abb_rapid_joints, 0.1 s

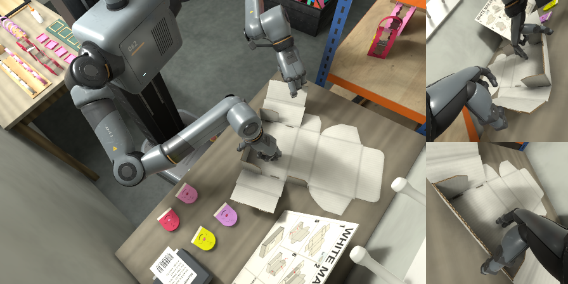R joints 44 36 -47 106 49 -91 33, 540 -64 39, -31 -17 -93, 83 43 -35, 96, tips 17 -10 122, 29 104 124, 6 107 124, -13 40 67. L joints 27 69 -34 131 50 -59 23, 542 170 121, 17 6 -98, -78 62 -10, 30, tips 18 -15 108, 27 -78 109, 6 -44 75, -13 -40 67. Torso joints 552. Base. Camera 741 -410 869, -37 32 -87, 82 55 -15
T_ROB_R: MoveAbsJ [43.8,36.0,-46.9,106.1,48.7,-90.6,33.5], vmax, fine, tool0;
T_ROB_R: g_MoveTo 96.0;
T_ROB_R: Set_thumb [17.3,-10.2,121.7];
T_ROB_R: Set_index [28.9,104.3,124.1];
T_ROB_R: Set_middle [5.6,107.2,124.1];
T_ROB_R: Set_ring [-13.1,40.4,66.6];
T_ROB_L: MoveAbsJ [27.3,69.4,-33.8,131.0,49.7,-58.9,22.7], vmax, fine, tool0;
T_ROB_L: g_MoveTo 29.8;
T_ROB_L: Set_thumb [17.5,-14.6,108.0];
T_ROB_L: Set_index [26.8,-78.1,108.9];
T_ROB_L: Set_middle [5.6,-43.8,75.0];
T_ROB_L: Set_ring [-13.1,-40.4,66.8];
Set_torso [551.9];
Set_base [0.0,0.0,0.0];

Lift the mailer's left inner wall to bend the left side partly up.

T_ROB_R: MoveAbsJ [43.7,35.4,-47.6,104.3,50.5,-91.6,32.9], vmax, fine, tool0;
T_ROB_R: g_MoveTo 83.6;
T_ROB_R: Set_thumb [18.0,-8.1,122.0];
T_ROB_R: Set_index [28.9,105.9,123.2];
T_ROB_R: Set_middle [5.6,96.0,126.9];
T_ROB_R: Set_ring [-13.2,40.4,66.7];
T_ROB_L: MoveAbsJ [33.6,64.4,-36.9,129.6,48.4,-64.0,25.1], vmax, fine, tool0;
T_ROB_L: g_MoveTo 29.2;
T_ROB_L: Set_thumb [18.0,-14.9,107.9];
T_ROB_L: Set_index [26.5,-78.1,109.0];
T_ROB_L: Set_middle [5.6,-43.8,75.1];
T_ROB_L: Set_ring [-13.1,-40.4,66.9];
